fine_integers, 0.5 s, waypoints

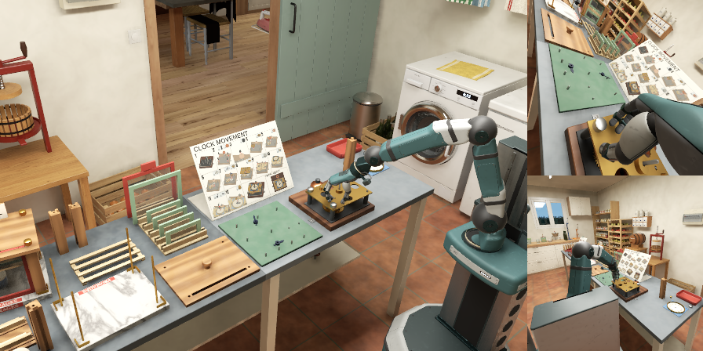R 427 -397 109, 1 0 -100, 65 -76 0, 31, tips 15 24 124, 22 72 125, 3 68 125. Base. Camera 1504 783 1186, -45 -72 -53, -86 51 3
42725,-39727,10945,-29435,-10950,-116,3135,1545,2354,12393,2161,7171,12548,321,6806,12467,0,0,0

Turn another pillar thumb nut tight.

47013,-39386,10945,-29045,-11879,2,3105,1617,2348,12430,2099,7010,12525,421,7006,12567,0,0,0
